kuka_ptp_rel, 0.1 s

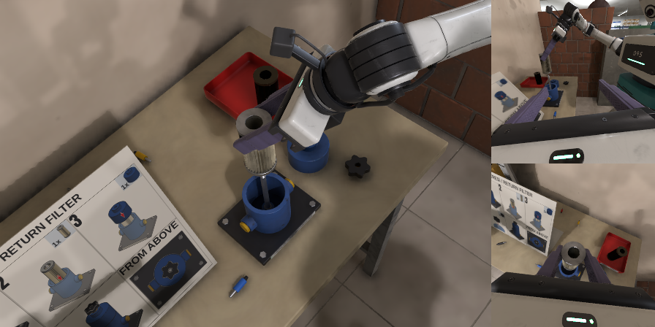R joints 122 38 -95 100 -95 75 54, 583 -132 1145, 64 12 -76, 19 -98 0, 53. L joints 48 52 -20 91 -44 88 -51, 445 182 1128, -7 -98 -20, -99 5 11, 128. Torso joints 325. Camera 305 171 1695, 38 -38 -84, -81 -57 -12

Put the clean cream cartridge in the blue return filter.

R: PTP_REL {A1 -0.11, A2 0.12, A3 -0.08, A4 0.26, A5 -0.19, A6 -0.12, A7 0.17}
R: GRIP(43.3)
L: PTP_REL {A1 -0.02, A2 0.02, A3 0.02, A4 0.06, A5 0.01, A6 -0.02, A7 0.01}
